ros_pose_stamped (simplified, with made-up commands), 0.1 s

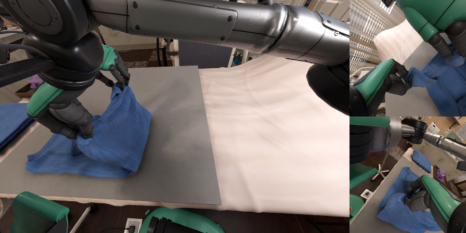R 271 256 989, -1 0 -100, -19 98 0, 4, tips 16 41 123, 21 58 125, 4 61 124, -12 56 122, -27 57 109. L 441 286 990, 22 5 -97, -19 98 1, 2, tips 15 -41 122, 20 -58 124, 4 -59 125, -12 -55 122, -28 -56 109. Base. Head 15 35. Camera 191 23 1189, 63 21 -75, 25 -97 -6
right_pose: {position: {x: 0.2708, y: 0.2558, z: 0.9890}, orientation: {x: 0.096, y: -0.995, z: 0.002, w: 0.007}}
right_gripper: {position: 0.0037}
right_thumb: {thumb_x: 0.0160, thumb_y: 0.0407, thumb_z: 0.1226}
right_index: {index_x: 0.0207, index_y: 0.0582, index_z: 0.1250}
right_middle: {middle_x: 0.0042, middle_y: 0.0606, middle_z: 0.1242}
right_ring: {ring_x: -0.0123, ring_y: 0.0562, ring_z: 0.1215}
right_little: {little_x: -0.0273, little_y: 0.0568, little_z: 0.1092}
left_pose: {position: {x: 0.4412, y: 0.2857, z: 0.9899}, orientation: {x: -0.096, y: 0.989, z: 0.015, w: 0.115}}
left_gripper: {position: 0.0024}
left_thumb: {thumb_x: 0.0154, thumb_y: -0.0408, thumb_z: 0.1224}
left_index: {index_x: 0.0204, index_y: -0.0577, index_z: 0.1242}
left_middle: {middle_x: 0.0037, middle_y: -0.0589, middle_z: 0.1245}
left_ring: {ring_x: -0.0123, ring_y: -0.0546, ring_z: 0.1220}
left_little: {little_x: -0.0279, little_y: -0.0563, little_z: 0.1093}
base: {forward: 0.0000, left: 0.0000, turn_left: 0.000}
head: {pan: 0.263, tilt: 0.611}

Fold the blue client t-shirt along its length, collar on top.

right_pose: {position: {x: 0.2780, y: 0.2537, z: 0.9896}, orientation: {x: 0.092, y: -0.996, z: 0.001, w: 0.003}}
right_gripper: {position: 0.0000}
right_thumb: {thumb_x: 0.0162, thumb_y: 0.0487, thumb_z: 0.1195}
right_index: {index_x: 0.0204, index_y: 0.0510, index_z: 0.1223}
right_middle: {middle_x: 0.0046, middle_y: 0.0599, middle_z: 0.1242}
right_ring: {ring_x: -0.0122, ring_y: 0.0554, ring_z: 0.1212}
right_little: {little_x: -0.0272, little_y: 0.0567, little_z: 0.1092}
left_pose: {position: {x: 0.4486, y: 0.2826, z: 0.9895}, orientation: {x: -0.094, y: 0.989, z: 0.015, w: 0.115}}
left_gripper: {position: 0.0000}
left_thumb: {thumb_x: 0.0167, thumb_y: -0.0489, thumb_z: 0.1194}
left_index: {index_x: 0.0209, index_y: -0.0531, index_z: 0.1230}
left_middle: {middle_x: 0.0039, middle_y: -0.0569, middle_z: 0.1236}
left_ring: {ring_x: -0.0123, ring_y: -0.0543, ring_z: 0.1219}
left_little: {little_x: -0.0278, little_y: -0.0569, little_z: 0.1093}
base: {forward: -0.0045, left: 0.0000, turn_left: 0.004}
